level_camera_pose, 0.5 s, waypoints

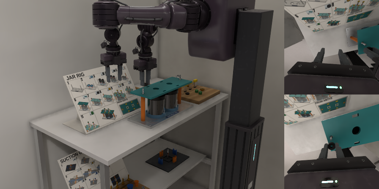R 15 454 1472, 0 100 0, 77 0 63, 24. L -130 409 1391, 0 100 1, 87 0 49, 46. Base. Camera 653, 0 33 94, 100 0 0
R504614618500600500577500563024 L468602598500600501587500549046 B500500500

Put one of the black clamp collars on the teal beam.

R503615619500600499577500563012
